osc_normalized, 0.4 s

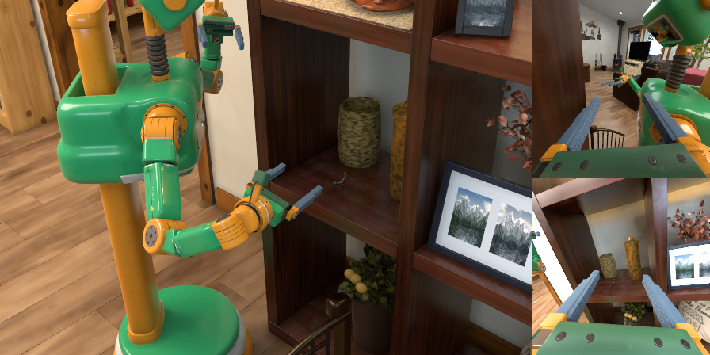R 354 -272 846, 56 82 -7, 78 -56 -29, 80. L 187 155 987, 17 -98 -7, -97 -18 18, 80. Camera 328 -1402 1549, -3 85 -52, 100 0 -5

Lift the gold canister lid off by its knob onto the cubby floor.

[0.004, 0.002, -0.175, 0.000, 0.000, 0.000, -1.00, 0.001, -0.002, -0.178, 0.000, 0.000, 0.000, -1.00]
